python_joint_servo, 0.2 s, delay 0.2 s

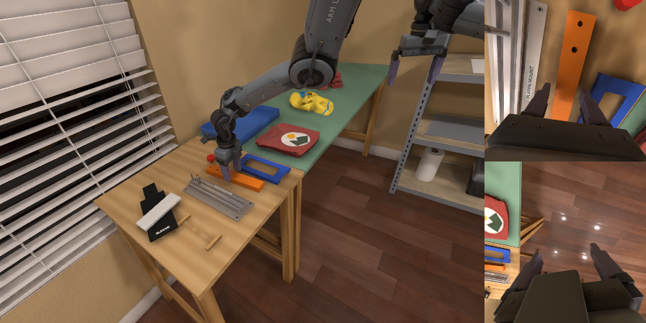R joints 20 -8 -37 89 17 -110 21, 463 17 298, 0 0 -100, 0 -100 0, 94. L joints 31 4 83 54 51 -50 125, 298 570 37, 0 0 -100, 94 -34 0, 56. Torso joints 756. Base. Camera -341 304 575, 77 27 -58, 24 -96 -12
right.servo_j([0.347, -0.137, -0.637, 1.552, 0.289, -1.925, 0.372])
right.gripper.move(0.094)
left.servo_j([0.545, 0.065, 1.445, 0.945, 0.892, -0.865, 2.177])
left.gripper.move(0.056)
torso.move(0.756)
base.move(0.000, 0.000, 0.000)

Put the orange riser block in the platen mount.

left.servo_j([0.541, 0.087, 1.477, 0.874, 0.830, -0.821, 2.220])
